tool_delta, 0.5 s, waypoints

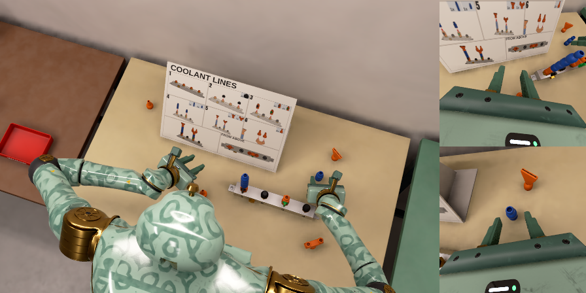R 309 1614 539, 4 72 70, 100 0 -6, 49. L -97 1515 565, 54 65 54, 70 1 -72, 34. Base. Camera 1663, -1 93 38, 100 1 0

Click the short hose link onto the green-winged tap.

R496498537500500499500 L500500500 B500500500
